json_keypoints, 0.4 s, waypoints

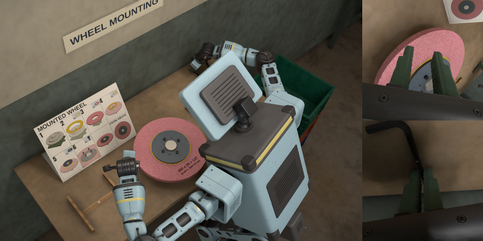R 649 -438 15, 37 1 -93, -3 100 -1, 6. L 449 303 193, 37 -46 -81, 45 -67 59, 25. Base. Camera -183 931 1733, 31 -49 -81, -79 -61 6
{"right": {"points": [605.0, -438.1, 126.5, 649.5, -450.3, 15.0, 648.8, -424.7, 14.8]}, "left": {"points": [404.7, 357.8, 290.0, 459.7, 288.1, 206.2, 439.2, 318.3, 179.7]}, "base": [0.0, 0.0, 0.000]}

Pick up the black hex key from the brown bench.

{"right": {"points": [599.3, -399.1, 201.1, 633.8, -411.1, 86.4, 635.4, -391.1, 86.5]}, "left": {"points": [407.3, 262.6, 301.5, 462.3, 192.8, 217.7, 441.9, 223.0, 191.3]}, "base": [-0.1, 0.1, 0.000]}
